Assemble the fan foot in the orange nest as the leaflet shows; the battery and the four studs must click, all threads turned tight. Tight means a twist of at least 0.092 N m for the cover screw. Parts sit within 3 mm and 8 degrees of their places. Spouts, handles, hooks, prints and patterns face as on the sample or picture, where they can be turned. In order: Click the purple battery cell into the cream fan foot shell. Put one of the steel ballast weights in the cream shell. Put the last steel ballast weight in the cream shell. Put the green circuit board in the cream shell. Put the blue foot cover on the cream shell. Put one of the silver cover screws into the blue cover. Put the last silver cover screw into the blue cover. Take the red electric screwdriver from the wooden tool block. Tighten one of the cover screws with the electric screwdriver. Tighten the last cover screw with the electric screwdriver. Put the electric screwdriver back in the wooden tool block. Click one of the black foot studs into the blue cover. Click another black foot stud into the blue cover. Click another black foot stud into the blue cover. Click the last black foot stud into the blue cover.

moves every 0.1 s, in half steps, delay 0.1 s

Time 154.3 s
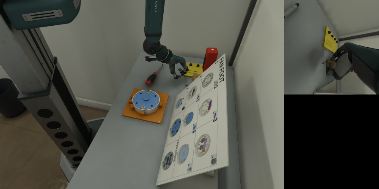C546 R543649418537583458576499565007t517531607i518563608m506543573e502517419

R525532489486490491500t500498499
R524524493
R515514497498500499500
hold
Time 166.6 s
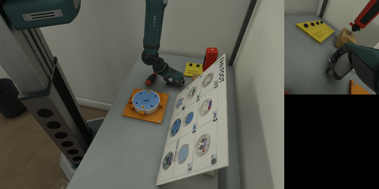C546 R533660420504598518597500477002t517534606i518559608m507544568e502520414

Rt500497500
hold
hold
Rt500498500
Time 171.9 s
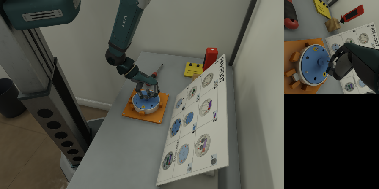C546 R498644380503593463600499508000t517535606i519555608m507543570e497511382

R495520493497500500500
hold
hold
hold
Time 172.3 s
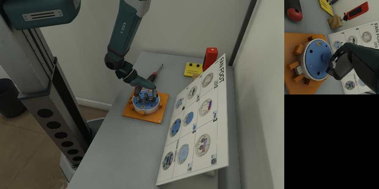C546 R497646379503592462600500508000t517535606i519555608m507543570e496514381

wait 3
R500500503499498502500
R499498504
R499498507500498500500
R498498506
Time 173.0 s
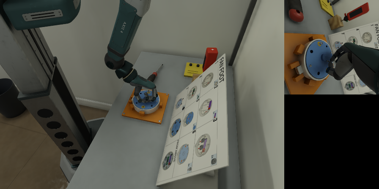C546 R497646379504592462600500509000t517535606i519555608m507543570e497513382

R499498504500498500500
R499498504
R501498506
hold
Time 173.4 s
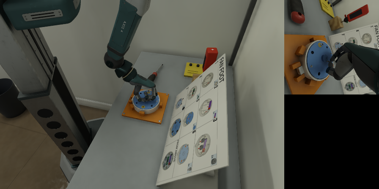C546 R497646380504592462599500510000t517535606i519555608m507543570e497513382

R500498503500498500500
R499498504
hold
R500500500
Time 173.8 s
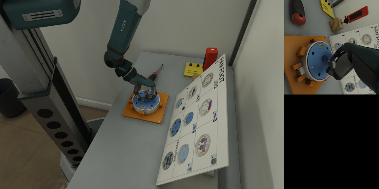C546 R497645381504592462599500511000t517535606i519555608m507543570e497513383

R501500496500502500500
R502500491
R501490493500502500500
R499482494
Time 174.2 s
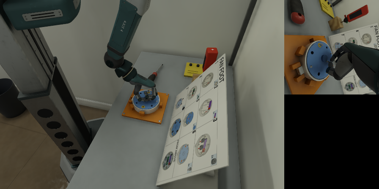C546 R497645380504592462599500510000t517535606i519555608m507543570e497512382

R497482495494496498500
R494490492487490497500
R489498488480486496500
R484502484475484495500
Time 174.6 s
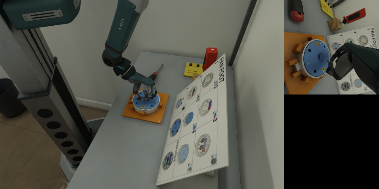C546 R496642378508589455599500516000t517535606i519555608m507543570e496512381

R484504484473484496500
R486504486473484496500
R489502488480488496500
R494500492487494497500
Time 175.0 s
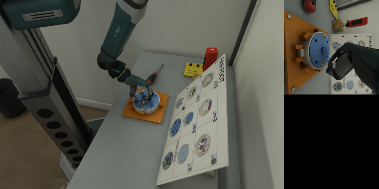C546 R494643375516579441596500526000t517535606i519555608m507543570e495519379

R495500496493496499500
hold
hold
hold
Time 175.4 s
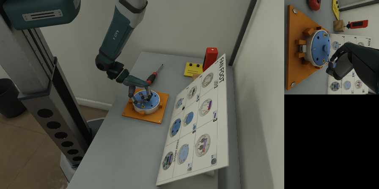C546 R493642374517577439596501528000t517535606i519555608m507543570e495521378

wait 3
R500502500497498497500
R500504500492496494500
R499506502488494490500
R499508502485492487500
R499506502485492487500
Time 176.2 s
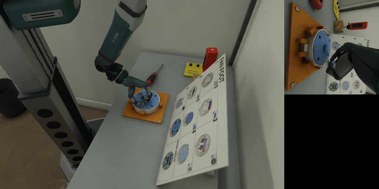C546 R493643374523572435595498531000t517535606i519555608m507543570e494527379

R499506502485494490500
R500506500491496492500
R500508500495498496500
hold
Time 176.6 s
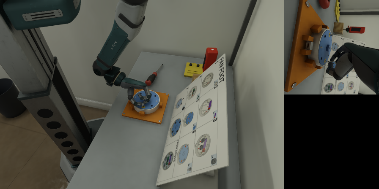C546 R493644374530565430594494535000t517535606i519555608m507543570e494532380

hold
hold
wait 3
R499502502
hold
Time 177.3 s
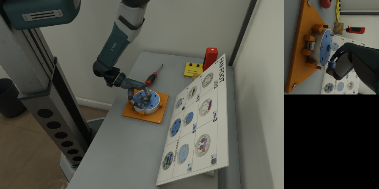C546 R493645374530565430593494535000t517535606i519555608m507543570e494533380

R500502500
R500502500
R500504500
R500504500
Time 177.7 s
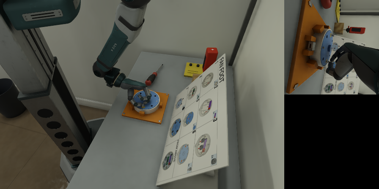C546 R493645374530565430593494535000t517535606i519555608m507543570e493534380

R500504500
R500504500
R500504500
hold
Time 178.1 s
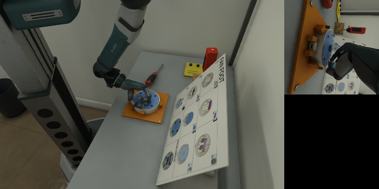C546 R493646374530565430593494535000t517535606i519555608m507543570e493534380

hold
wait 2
Rt501501499i500499500
Rt500501500
Rt500499500i500501500
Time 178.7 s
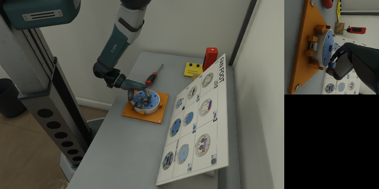C546 R493646374530565430593494535000t518535606i519555608m507543570e493535380

Rt500496501i500503500
Rt500494501i500506500
Ri499507500m500500502
Rt500499500m500500503
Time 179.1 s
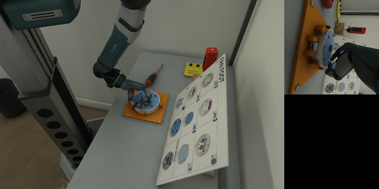C546 R493646374530565430593494535005t517531607i519559608m507543570e493535380

hold
Rt500501499m499500502
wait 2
R500496500m500500501
R500486500e500484500
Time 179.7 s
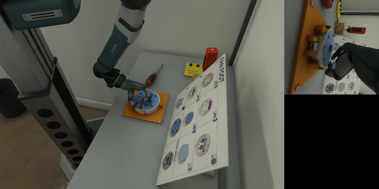C546 R493646374530565430593494535007t517531606i518563608m506543574e493534380

R500470500e500468500
R500456500e500454500
R500446500e503446500
R500446500e503446500
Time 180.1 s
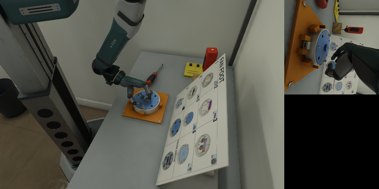C546 R493641374530565430593494535007t517531606i518563608m506543574e493529380

R500450500e502450501
R500452500e500452500
R500452500e500452500
R500454500e500454500
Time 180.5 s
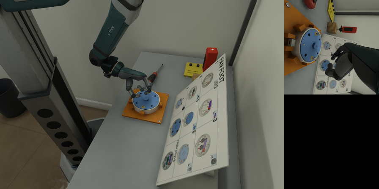C546 R493628374530565430593494535007t517531606i518563608m506543574e494516380

R500460500e500458500
R500470500e499468502
R500484500
hold
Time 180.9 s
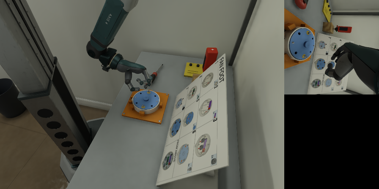C546 R493621374530565430593494535007t517531606i518563608m506543574e493510380

hold
hold
hold
Rt500499501i500501502
Rt501493508i499508510m500501510
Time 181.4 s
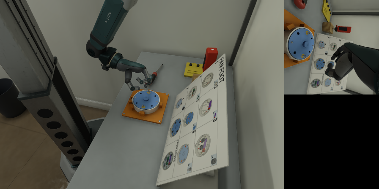C546 R493621374530565430593494535007t517531606i518563608m506543574e493509380

Rt501482517i500522517m499509530
Rt500468517i502535514m498536547
Rt499467509i504533505m500559539
Rt498475500i505519499m501553520
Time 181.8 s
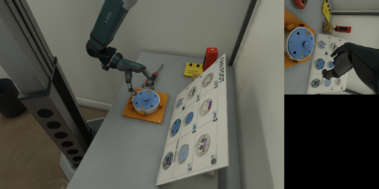C546 R493621374530565430593494535070t518501625i519598626m505574622e493509380

Rt497486498i505508499m502532504
Rm501512500
hold
hold
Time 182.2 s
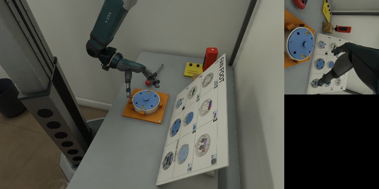C546 R493621374530565430593494535096t515487623i524604625m506606626e493509380

hold
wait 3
R500484500t500517502i500488501m500488500
R506466502503500500500
R528454513513500500500t500515501i500489500m500489500
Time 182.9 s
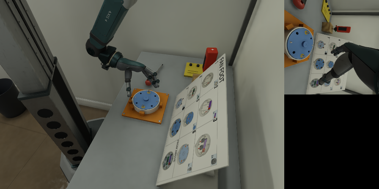C546 R494618375530565431593494535081t515500625i524595626m506597626e494506380

R555452525524500502500t500509499i500491499m500489499
R583452535536504501500t500503500i500491500m500489500
R599456543543506502500t500505500i500496500m500495500
R608458548546510504500t500501500
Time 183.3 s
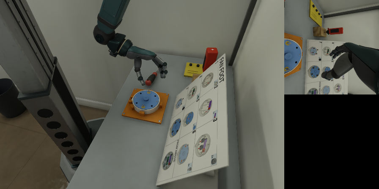C546 R506610380529577444594488532064t515507624i524585626m506586625e498492385

R609460551546512507500t500503500i500501500m500501500
R610462552545516508500i500498500m500497500
R610464552542518509500i500499500m500498500
R611464550541520510500i500498500m500497500
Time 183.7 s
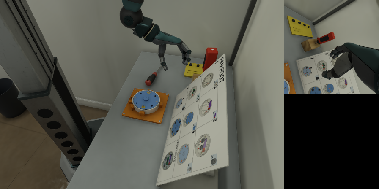C546 R531602392519594471598485516060t515510625i524584626m506585626e498467398

R611464550541524510500t500502500i500499500
R609466551540526512500t500499500i500501500m500499500
R606470551538526513500t500502500i500499500m500498500
R597478546533526514500t500499500m500500499
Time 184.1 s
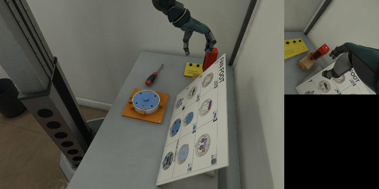C546 R553595403508600496600492495058t515510625i524584626m506583626e497460405

R580488538527522512500
R554504526518516507500t500499500m500501500
R531514515510510503500
R512514507
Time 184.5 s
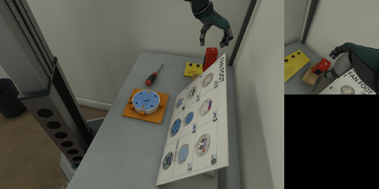C546 R565595409502600509598500482058t515510625i524583626m506584625e498462408

hold
R500500500
hold
hold
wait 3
